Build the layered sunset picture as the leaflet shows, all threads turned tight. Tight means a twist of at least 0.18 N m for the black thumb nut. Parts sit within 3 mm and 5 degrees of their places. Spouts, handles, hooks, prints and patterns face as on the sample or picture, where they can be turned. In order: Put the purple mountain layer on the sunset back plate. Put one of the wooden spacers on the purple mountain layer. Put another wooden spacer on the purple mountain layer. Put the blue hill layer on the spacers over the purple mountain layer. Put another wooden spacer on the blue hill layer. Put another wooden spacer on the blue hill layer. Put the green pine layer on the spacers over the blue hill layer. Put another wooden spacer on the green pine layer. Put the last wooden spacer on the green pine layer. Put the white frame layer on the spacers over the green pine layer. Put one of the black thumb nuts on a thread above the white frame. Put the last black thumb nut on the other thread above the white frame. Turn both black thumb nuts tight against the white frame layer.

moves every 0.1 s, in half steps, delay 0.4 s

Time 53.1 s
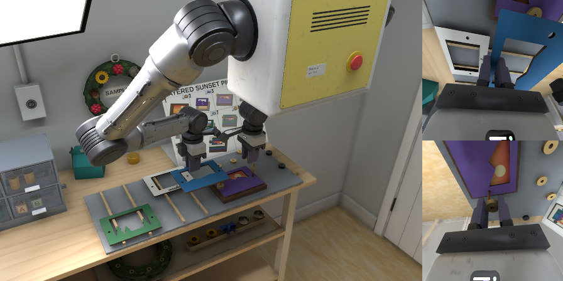C531 R537679519500600500452500588022e611620554 L487680507500600500548500412013e435618447

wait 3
R500502500
R500506500
R500510500
R500510500
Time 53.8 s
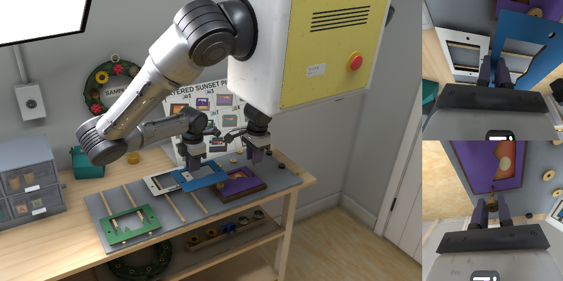C531 R540679519500600500452500588022e613620553 L487680507499600500548500412013e435618447

R500510500
R500512500
R500512500
R500510500
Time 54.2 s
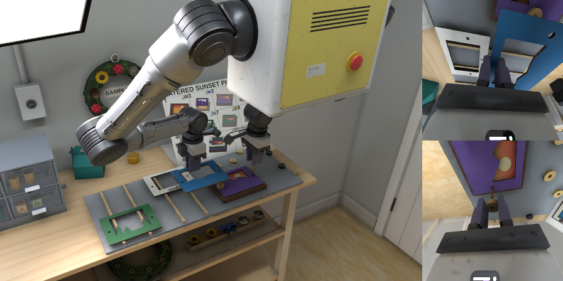C531 R540681519500600500452500588022e613620553 L487680507499600500548500412013e435618447

R500510500
R500512500
R499512498
R500510500
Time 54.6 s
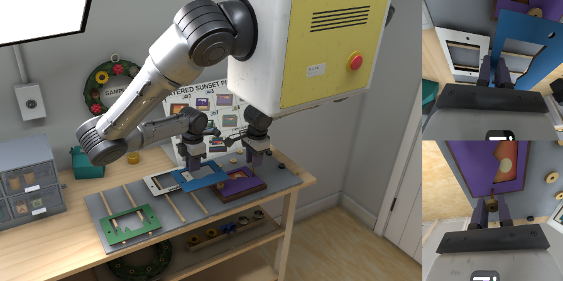C531 R540683519500600500452500588022e613621552 L487680507499600500548500412013e435618447

R500500500
hold
hold
hold
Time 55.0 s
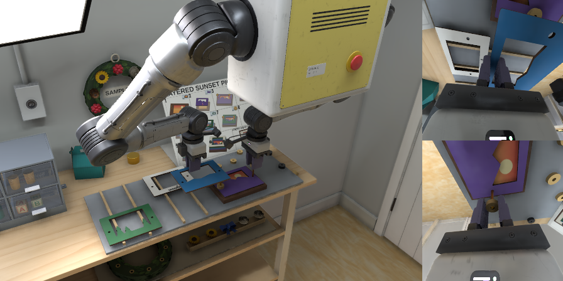C531 R540685519500600500452500588022e613621552 L487680507500600500548500412013e435618447

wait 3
R500500500502498499500
hold
R499502498
R500504500
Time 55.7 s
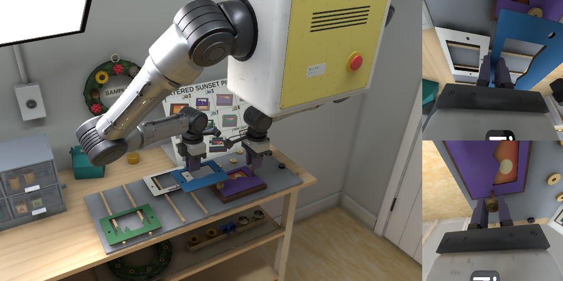C531 R540685519500600500452500588022e613621552 L487680507499600500548500412013e435618447

R500510500
R500512500
R502510499
R502510499
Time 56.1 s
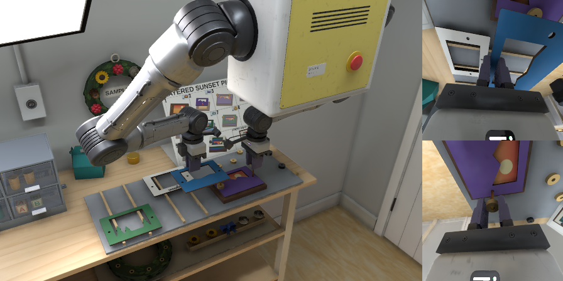C531 R540685519500600500451500587022e612622552 L487680507499600500548500412013e435618447

R500512500
R500512500
R500510500
R500510500
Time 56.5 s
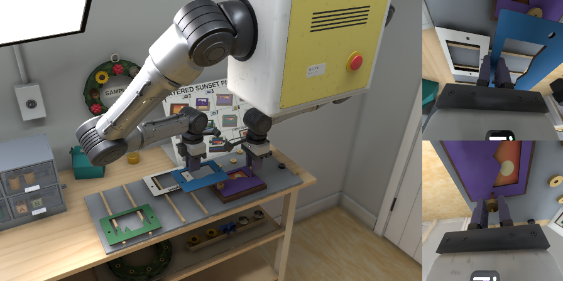C531 R540687519500600500451500587022e612622551 L487680507499600500548500412013e435618447

R500510500
R500512500
R500512500
R498510501
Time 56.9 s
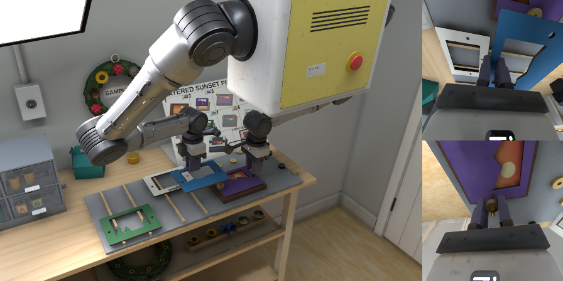C531 R540690519500600500451500587022e612623551 L487680507499600500548500412013e435618447

R500510500
R500512500
R500512500
R500510500
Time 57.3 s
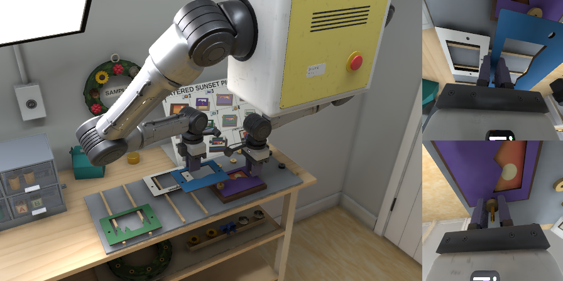C531 R540692519500600500451500587022e612623550 L487680507499600500548500412013e435618447

R500510500
R500508500
R500504500
hold
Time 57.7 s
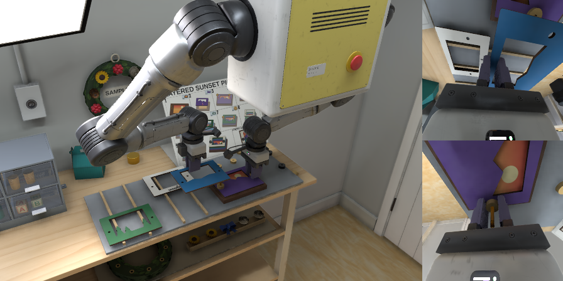C531 R540695519500600500451500587022e612624549 L487680507499600500548500412013e435618447

hold
R500502500500500500514
hold
hold
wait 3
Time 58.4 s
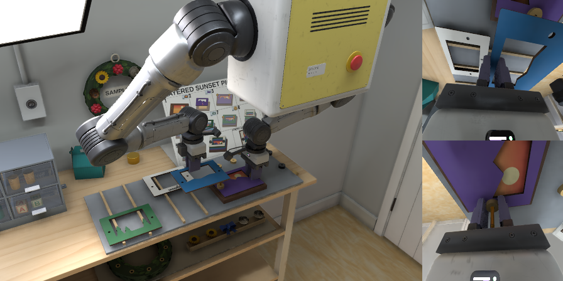C531 R540696519500600500451500587022e612624549 L487680507499600500548500412013e435618447

R500492500
R500480500
R500462500
R500440500
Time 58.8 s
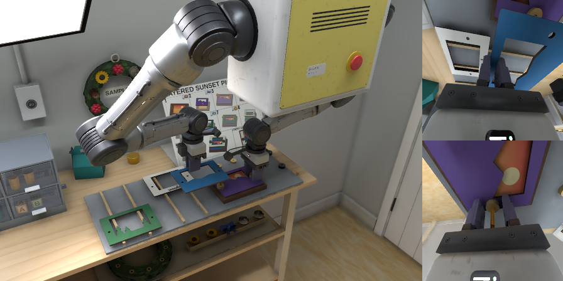C531 R540696519500600500451500587036e612624548 L487680507499600500548500412013e435618447

R500430500
R499438503500502500500
R497456514500512500500 L505500502
R493476534499530498500 L514498508
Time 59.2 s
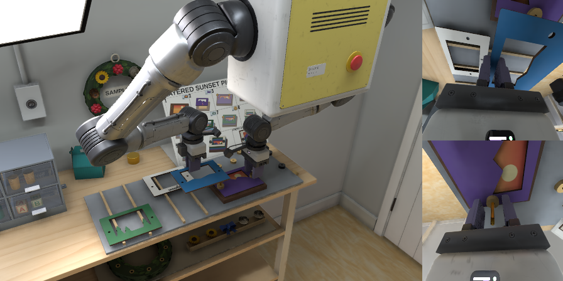C531 R540692519500600500451500587036e612623550 L487680507499600500548500412013e435618447

R490492559499552498500 L530498517
R488500583500572500500e512494504 L551500528
R485500599500584500500 L571500538
R483500604500590500500 L585500546
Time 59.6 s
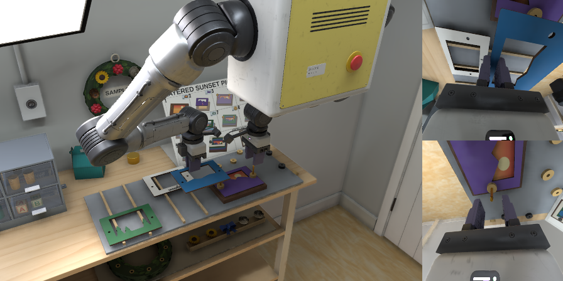C531 R540679520500600500454500589036e613621553 L487680507500600500548500412013e435618447

R481506601501590502500 L583500546
R482518602501590502500 L579500541
R484536595500584500500 L566498535
R488558577502568499500 L545498524
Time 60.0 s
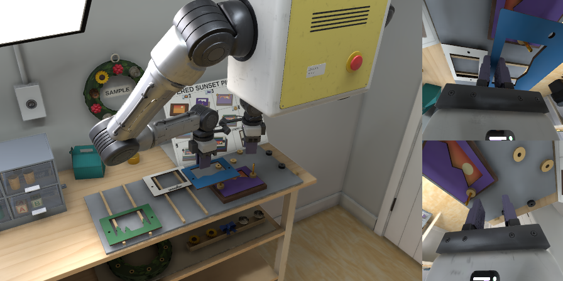C531 R537678537501600500503500600036e616619554 L498680513500600500548500412013e442622455

R489564553502548499500 L524500513
R494550525500524500500
R497530510501508502500
hold
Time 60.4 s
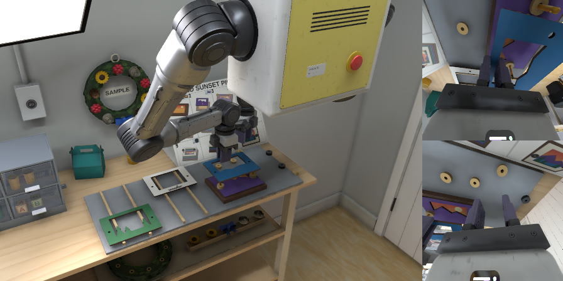C531 R533683561500600499570500572036e611623550 L516680523499600500548500412013e457627468

hold
R500500500
L502500499
hold
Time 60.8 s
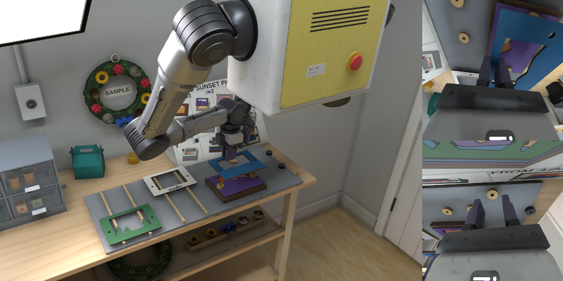C531 R532692566500600499581500559036e608625548 L518680524499600500548500412013e458628469

hold
hold
R500502500
R500506500 L500504500
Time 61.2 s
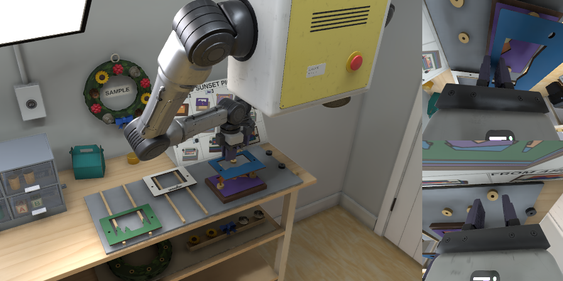C531 R532693566500600500581500559036e608625548 L518680524499600500548500412013e458628468

R500510500 L500508500
R500510500 L500512500
R500510500502500499500 L501512502
R499510498 L501510502
R499510498 L500510500
R500510500 L499510498
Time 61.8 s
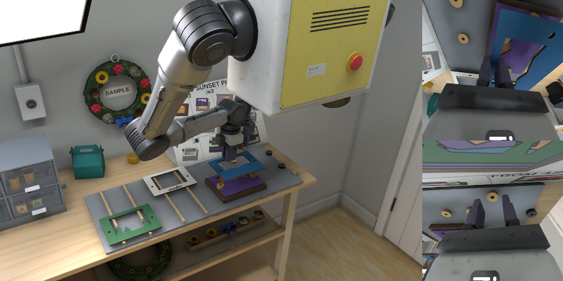C531 R532694566500600500581500559036e608625548 L518681524499600500548500412013e459628468

R500510500 L500510500
R500510500 L500512500
R500510500 L500512500
R500510500 L500510500
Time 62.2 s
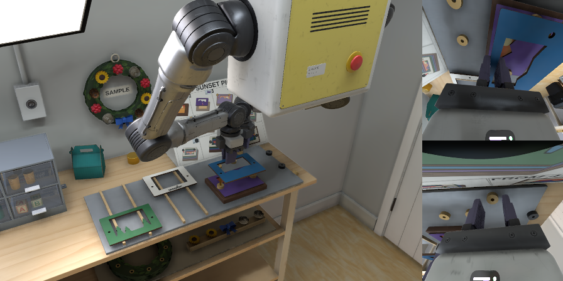C531 R532696566500600500581500559036e607626547 L518684524499600500548500412013e459628468

R500496500 L499498498
hold
hold
hold
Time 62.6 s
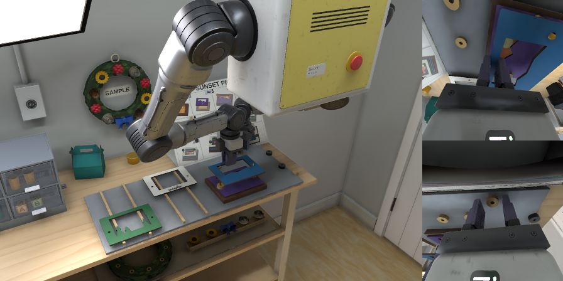C531 R532698566500600500581500559036e607626547 L518686524500600500547500412013e460629468

hold
hold
R500502500
R500506500 L498498501500498500500
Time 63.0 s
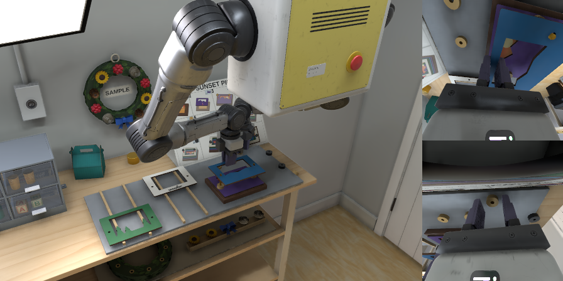C531 R532698566500600500581500559036e607626547 L518686524499600500548501412013e460629468

R500508500 L498500501
R500508500 L500502500
R500508500 L500506500
R500508500 L500508500
R500508500 L500510500
R502510499 L502510499
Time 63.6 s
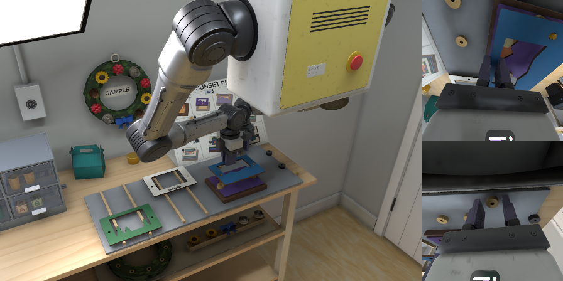C531 R532699566500600500581500559036e606626547 L518685524499600500548501413013e460629468

L502510499
R499502498 L500512500
R498500501498500501500 L500512500
L500510500
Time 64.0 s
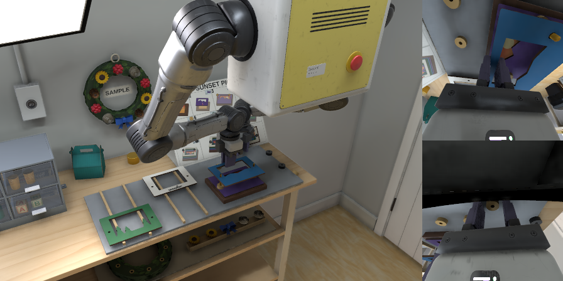C531 R532701566500600500581500559036e606627546 L518687524499600500548501413013e460629468

R500500500 L501510502
L500510500
L500510500
L500510500
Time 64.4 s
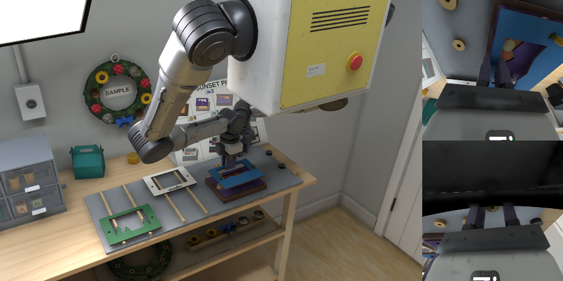C531 R532702566500600500581500559036e606627546 L518690524499600500548500413013e461629467

L500510500
L500510500
L500508500
hold
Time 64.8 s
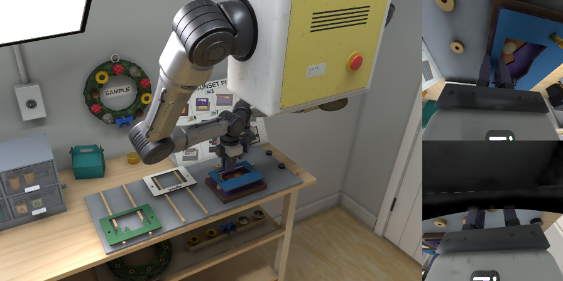C531 R532702566500600499581500559036e606627546 L518692524499600500548500413013e462630467

hold
hold
R500500500500500500464 L498500501500500500510
L498500501500500500508
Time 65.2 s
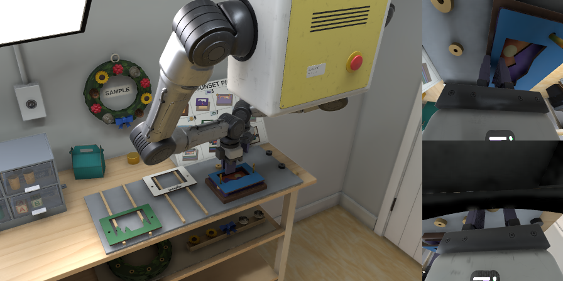C531 R532702566500600499581500559036e606627546 L518694524499600500548501413013e462630467

hold
hold
hold
hold
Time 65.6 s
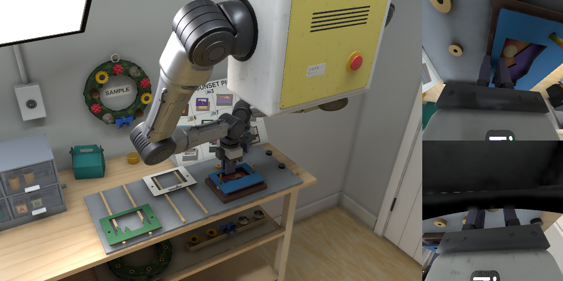C531 R532702566500600499581500559036e606627546 L518694524499600500548501412013e462630467

hold
hold
hold
hold
